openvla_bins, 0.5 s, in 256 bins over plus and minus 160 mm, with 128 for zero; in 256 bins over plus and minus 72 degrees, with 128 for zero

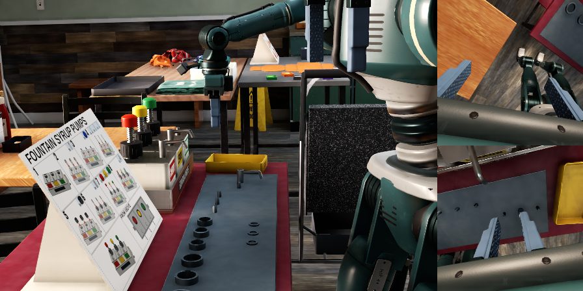R -7 -63 1712, 3 97 23, 6 -23 97, 30. L 144 -110 840, 3 97 23, -26 -21 94, 110. Base. Camera 499, -3 -97 -23

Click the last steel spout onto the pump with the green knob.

173 189 154 128 128 128 70 128 128 128 128 128 128 255 128 128 128
